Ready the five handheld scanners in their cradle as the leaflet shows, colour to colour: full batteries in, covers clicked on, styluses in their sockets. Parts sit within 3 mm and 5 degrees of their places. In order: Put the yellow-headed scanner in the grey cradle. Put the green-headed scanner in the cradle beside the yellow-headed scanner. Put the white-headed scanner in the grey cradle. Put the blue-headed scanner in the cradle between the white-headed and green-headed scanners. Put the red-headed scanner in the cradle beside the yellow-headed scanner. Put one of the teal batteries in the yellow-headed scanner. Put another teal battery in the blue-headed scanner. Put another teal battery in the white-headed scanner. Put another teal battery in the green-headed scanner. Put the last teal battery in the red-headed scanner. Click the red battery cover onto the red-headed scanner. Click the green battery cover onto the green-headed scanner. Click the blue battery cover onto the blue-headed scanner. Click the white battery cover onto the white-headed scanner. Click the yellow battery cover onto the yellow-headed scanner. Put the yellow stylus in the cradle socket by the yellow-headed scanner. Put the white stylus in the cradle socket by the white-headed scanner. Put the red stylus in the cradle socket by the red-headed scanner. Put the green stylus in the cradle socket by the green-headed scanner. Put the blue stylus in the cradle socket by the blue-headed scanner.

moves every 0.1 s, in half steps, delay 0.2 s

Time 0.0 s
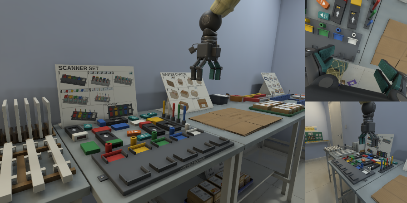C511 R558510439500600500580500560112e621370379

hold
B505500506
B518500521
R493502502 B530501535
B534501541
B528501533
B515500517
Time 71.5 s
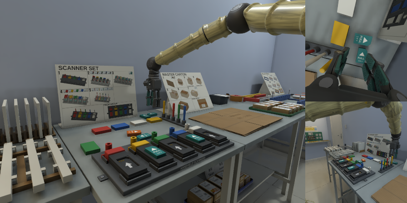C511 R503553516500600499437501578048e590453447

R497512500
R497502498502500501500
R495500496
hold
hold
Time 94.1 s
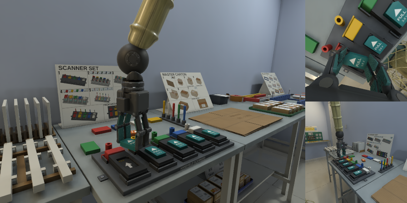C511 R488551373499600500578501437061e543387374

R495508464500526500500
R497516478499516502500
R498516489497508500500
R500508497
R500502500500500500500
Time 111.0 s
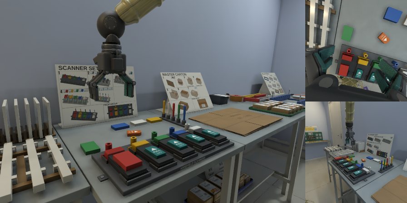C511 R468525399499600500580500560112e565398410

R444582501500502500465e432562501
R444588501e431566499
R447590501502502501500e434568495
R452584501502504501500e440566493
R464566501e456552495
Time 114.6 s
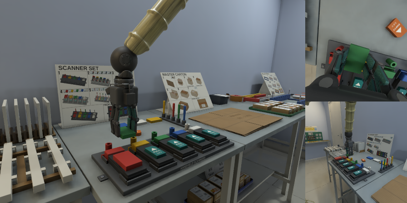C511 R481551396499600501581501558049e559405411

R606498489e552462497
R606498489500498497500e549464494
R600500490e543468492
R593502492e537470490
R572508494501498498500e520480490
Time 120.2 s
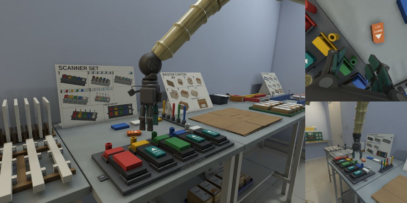C511 R497553422500600500521500598065e585416431

R452500554500464500500
R451502556500462503500
R451500553500462503500
R451500553502464501500e480544513
R451500553502464501500e477544510
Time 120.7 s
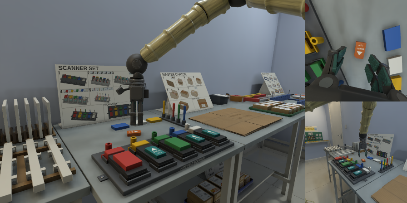C511 R483553438500600500485500599065e581428437

R451502556502464501500e475542506
R451502553502464501500e472542504
R452506551502464501500e470544503
R455514547502468501500e469546502
R469528532502478501500
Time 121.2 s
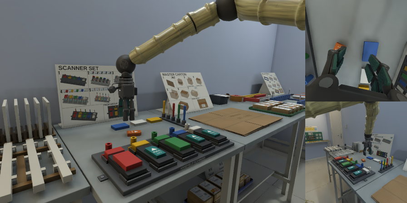C511 R471553452500600500455500590065e576438438

R485534516502488501500
R495522504
R498506499
hold
hold
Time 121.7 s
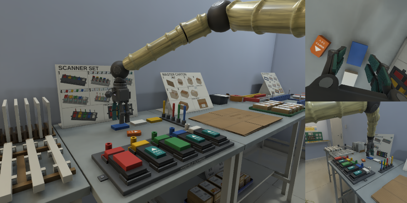C511 R464560460500600500440500580065e570448439

hold
R497514498
R494528498
R496534499
R498528499
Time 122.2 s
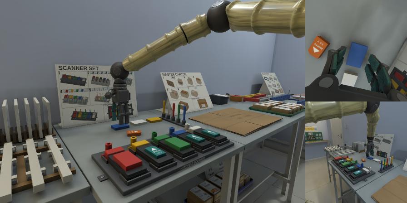C511 R463563459499600500440499580065e568449439

R501514498
hold
hold
R500500500500500500476
R500500500
hold
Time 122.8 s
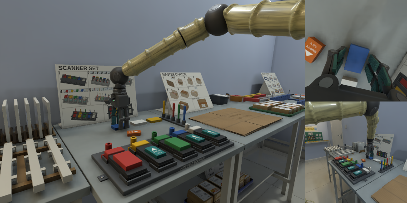C511 R463566459499600500440499580065e567451439

hold
hold
hold
R501488498
R502466497500502500500e512482501
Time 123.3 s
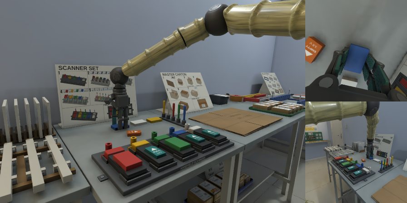C511 R463567459499600500440499580049e567451439

R516450489500510500500e525466504
R536448475500520500500e538448503
R552458464500528500500e546442502
R563476459498534499500e549446501
R567490457498538499500e549452501
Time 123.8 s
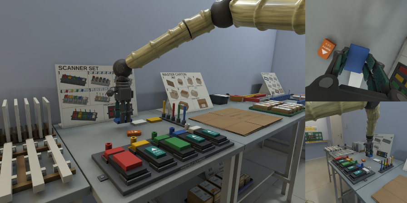C511 R469556455499600501449498586049e573443439

R567494457498538499500e543456500
R565494456498536499500e540458497
R565494456498538499500e538456493
R565496456498538499500e536458492
R565496456498538499500e534460491
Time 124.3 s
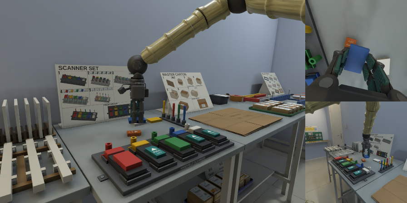C511 R488553442498600501486499599049e588427438

R567494457498536499500e533462490
R568494456500536497500e532460487
R565494456500538497500
R565494456498538499500
R565494456498536499500e528460483
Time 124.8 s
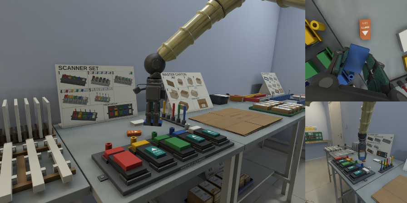C511 R505552431499600501518499598049e596417436

R565496456498536499500e526462482
R565496456498536499500e524460478
R564494458498536499500e521458476
R564492458500538497500e518458473
R565494456500538497500e514458471
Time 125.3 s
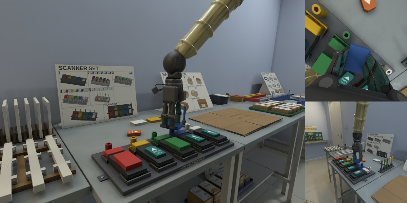C511 R525551418498600500554501584049e604403428

R564498458500536500500e510460470
R559500461500532500500e505464474
R546506469500524497500e496476479
R526514482500516497500
R512514491
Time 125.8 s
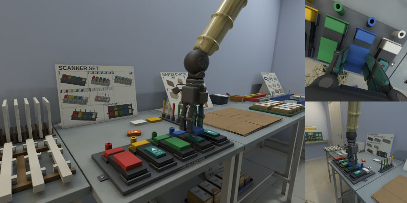C511 R540551408499600500577501564049e606394422

hold
R501502498
hold
hold
hold
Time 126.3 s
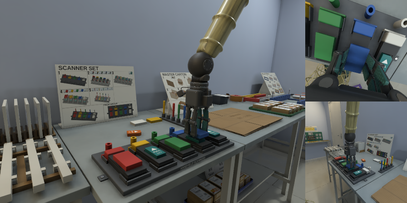C511 R543553406500600500580500560049e603393420

hold
R497504500
R496510502500502503500
R497514500
R500514500500500500500
R500512500
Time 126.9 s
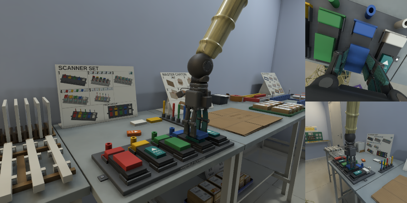C511 R542555407499600500580501560049e601393420

R498512499
R498514499
R500516500
R500518500e482510504
R499524502e482514507
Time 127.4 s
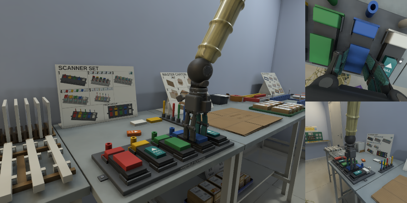C511 R542558407499600500580501560049e597394420

Re479512504
R499520502
R499506502
R499492502
R497486500e517496500
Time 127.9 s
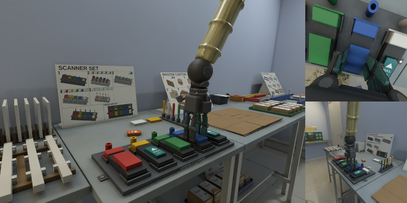C511 R542558407499600500580501560049e597395421

R498484499e516494499
R500490500e506492495
Re502496497
R500498500
hold
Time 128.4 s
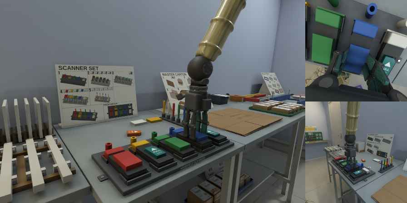C511 R542556407499600500580501560049e600394420

hold
hold
R500506497
R502514497500498500513
R502510497
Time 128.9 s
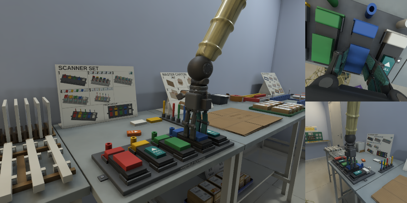C511 R542556407499600500580501560049e600394420

R501502498
hold
R500498500
R498486503501502498500
R494474508501506498500
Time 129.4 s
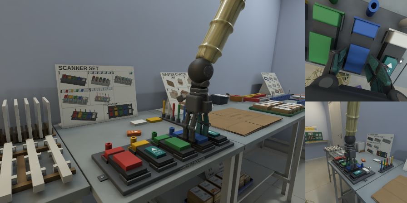C511 R543558406499600500580501560062e598395420

R483476520500514500503e524498505
R469486534500522500503e513508512
R459496549500530500500e499514512
R454500555500536500500e490518513
R451498556500538500500e486518512
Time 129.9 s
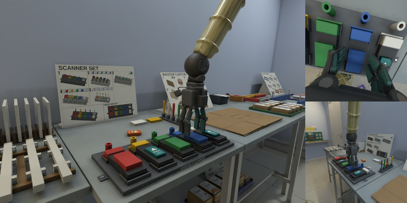C511 R538553412499600500587500549065e601395421

R451498556502536501500e480516510
R453500557502536501500
R453500557500536500500
R451500556500538500500
R452500554502538501500e475520506
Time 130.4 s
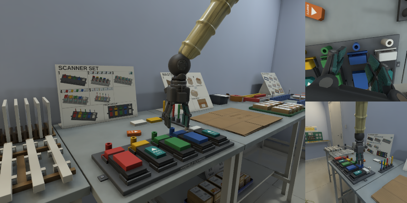C511 R526553427499600500598500519065e598399424

R454498555502536501500e477520508
R453500557502536501500e471520506
R453500557502536501500
R451500556500536500500
R453498557502536501500
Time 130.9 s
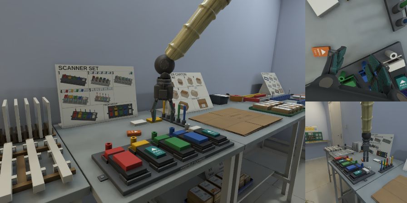C511 R513553443500600500599500483065e590405426

R453500557502536501500e465524504
R451500556502536501500e466528505
R454500555502538501500e465528504
R454500555502538501500
R451500556502536501500
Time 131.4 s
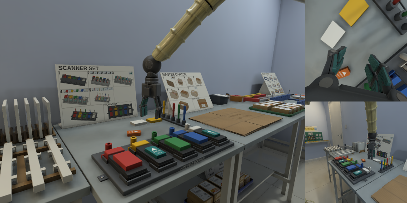C511 R499553459499600500587500450065e580412428

R453508553500534500500
R459516549502532501500
R472528534502522501500
R485532516502510501500e484532508
R495520506502504501500
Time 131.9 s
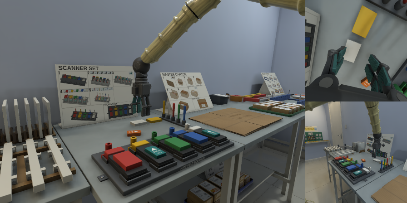C511 R486556475499600500563500422065e567424428

R499506502
hold
hold
R501500498
hold
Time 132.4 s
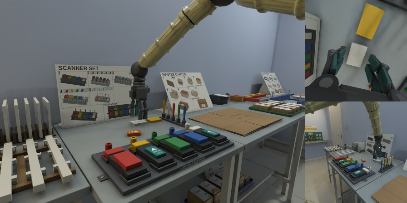C511 R485559476499600500560501420065e566426429

hold
hold
R501514498
R501530498501500498500
R500536500
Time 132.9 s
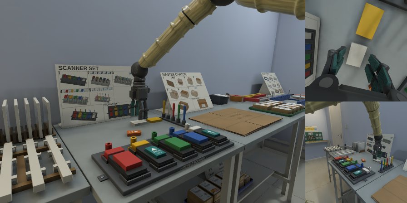C511 R485561476499600500560501420065e566427429

R500530500
R501516498
hold
hold
R500500500500500500476
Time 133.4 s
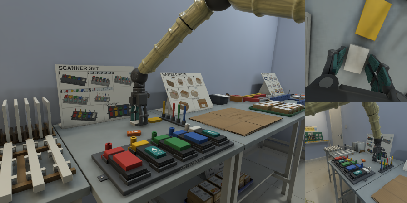C511 R485567476500600501560501420065e563430430

hold
hold
hold
R501496498
R501476498500498500500
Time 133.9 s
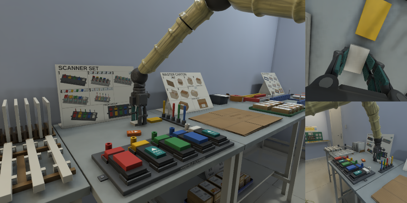C511 R485567476500600501560501420049e563430430

R506456495500494500490e521472498
R524448481500486500500
R545452466498476499500
R556466459498468499500
R561482455498464499500e559460504
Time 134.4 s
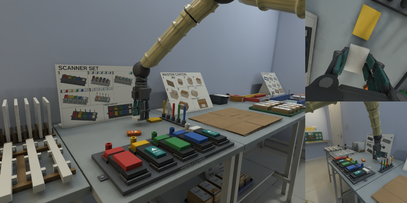C511 R491557472499600501569501427049e571421429

R563492455498462499500e560468507
R562494457498462499500e556470505
R563494455498464499500e555472503
R562494454498464499500e554474501
R562494454498464499500e554476501
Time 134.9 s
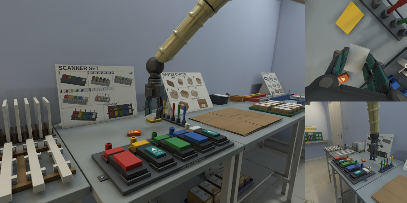C511 R506554461499600501588501453049e583412429

R563496455500464500500e556476499
R563494455500462500500e556478499
R562494454498462499500e554480498
R562494454498464499500e552482497
R562494454498464499500e552482497
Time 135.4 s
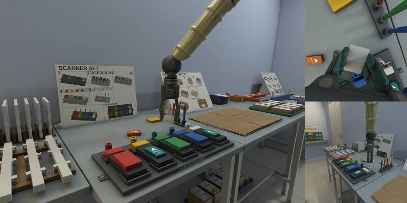C511 R525552447499600501600501491049e602404428

R563494455498464499500e554484495
R562494454500464500500e554486495
R562494454500464500500e555486493
R563494455500464497500e553486492
R561494455500464497500e553490492
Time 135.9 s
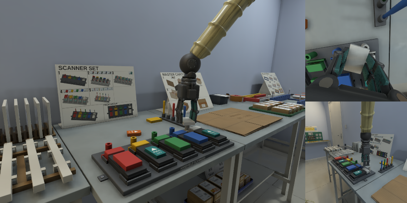C511 R543551435498600500597502526049e617398426

R561496455498464499500
R558498459498466499500
R550502463500470500500
R535510474500480500500e520500500
R519516484498490499500e505508506
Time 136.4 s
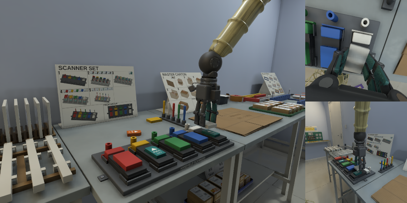C511 R559551423498600500583501556049e630395424

R508512493500496497500e495506506
R501504498e496502502
Re497500500
hold
hold
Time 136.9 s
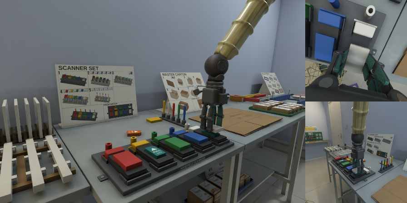C511 R562553421500600500580500560049e630397425

hold
hold
R499506502502500501500
R499514502
R497518500
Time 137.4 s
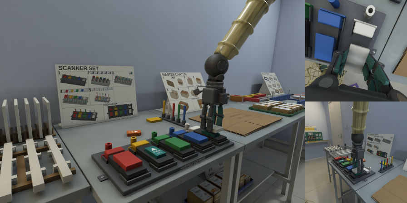C511 R562553421499600500580500560049e630396425

R500516500
R500512500
R500512500
R498514499
R498516499
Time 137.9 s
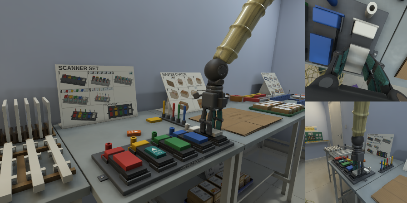C511 R562558421499600501580501560049e625398426

R500520500500498500500
R500526500
R497526500
R497524500
R497510500e502508504
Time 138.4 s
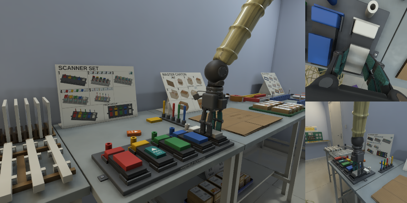C511 R561558421499600501580500560049e624398426

R497496500e516502499
R498488499e514496498
R497486500e511494498
R500490500e505494496
Re502496497
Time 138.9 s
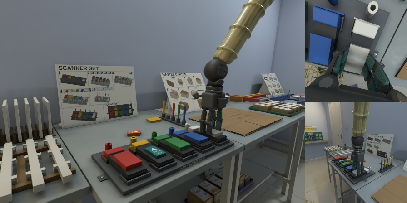C511 R561557421499600500580501560049e626398426

hold
hold
hold
R498506499502500501500
R500514497502500501513
R500510497
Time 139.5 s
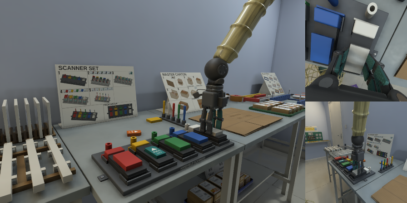C511 R562556421499600500580501560049e627398426

hold
R501502498
R500502500
hold
hold
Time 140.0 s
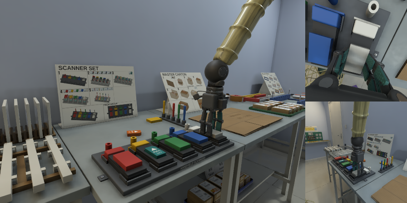C511 R561558421499600501580501560049e624398426

hold
R500496500
R497480500
R494464505500496500500
R482460521500486500503e538498496
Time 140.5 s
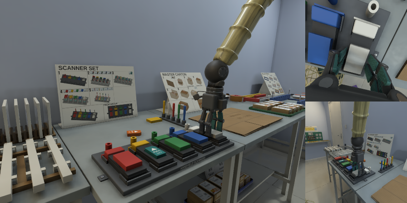C511 R561558421499600501580501560062e626397425

R468470539500476500503e533516510
R459484552500468500500e517528520
R454494555500464500500e504534525
R451498556500464500500e495538526
R452500554500464500500e492538527
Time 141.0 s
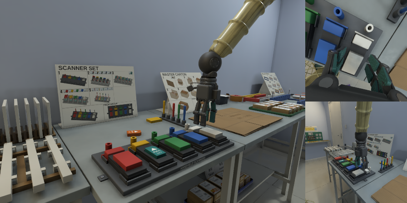C511 R555550429498600501568500573065e632399427

R454500555500464500500e489536524
R453500557502464501500e488536523
R453500557502464501500e485536524
R454498555502466501500e482534521
R454498555502464501500e478534519
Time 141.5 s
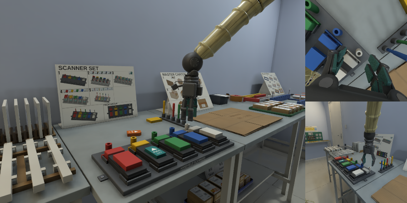C511 R541550447499600500535500594065e629412435

R454500555500464500500e476534519
R453500557501464498500e473534520
R454500555502464501500e472534517
R454500555502464501500e474534515
R454498555502464501500e469534514
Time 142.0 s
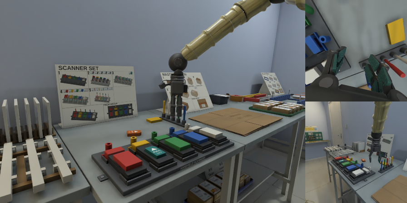C511 R528550463500600500501500600065e622422441

R453500557502464501500e468534513
R453500557502466501500e463534512
R454500555502466501500e462534511
R455504554502464501500e462538511
R457518550502466501500e459544512
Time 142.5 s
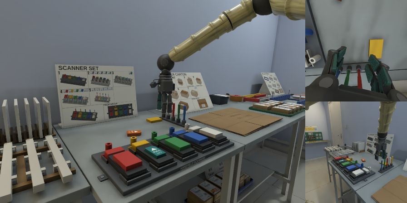C511 R517549477500600500470500596065e614430444

R461532546502472501500e457546510
R474542528503482500500e467540508
R490542510503492500500e479526504
R497524500502498501500
hold
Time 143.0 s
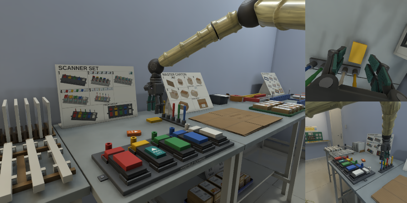C511 R506557490500600500445500583065e602443447

hold
R498500499
R500500500
R501500498
hold
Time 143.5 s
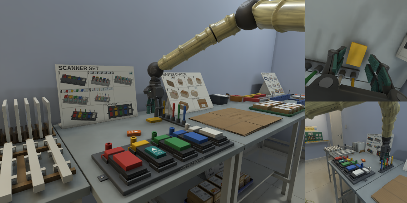C511 R506559490500600501444499583065e602443447

hold
R498514499
R498530499
R498534499
R500528500500498500500
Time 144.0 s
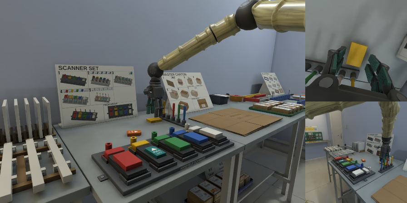C511 R506560490499600501444499583065e602444447

R501516498
R501504498500500500500
hold
R500498500500500500476
hold
